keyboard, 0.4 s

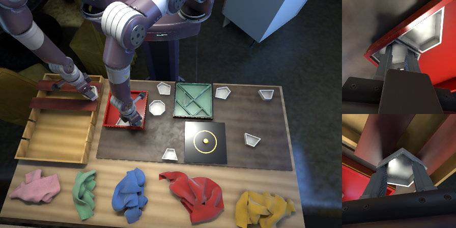R -421 756 390, 0 100 0, -66 0 75, 48. L -199 803 264, 0 100 0, -65 0 76, 27. Base. Camera 1645, -3 94 34, 100 3 0

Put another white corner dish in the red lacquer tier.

R> z6 L> d1 r33 s2 e1 x20
